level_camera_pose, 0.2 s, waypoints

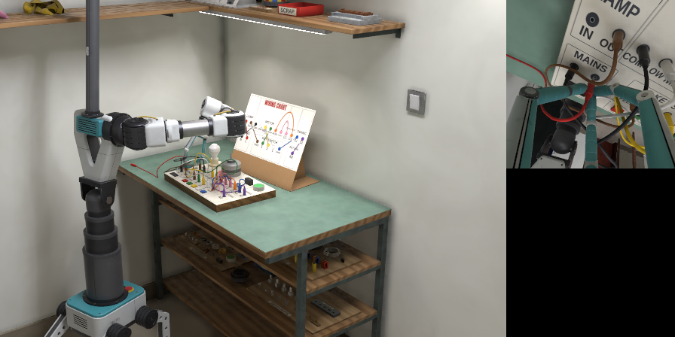R -306 1040 2920, -39 89 -25, 53 -1 -85, 6, tips 0 -12 199, 5 7 199, -6 5 198. Base. Camera 1935, 0 34 94, 100 0 0
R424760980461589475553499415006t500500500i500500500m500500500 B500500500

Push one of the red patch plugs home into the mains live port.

R423761979463590476553500415000t500512496i489490494m510493495
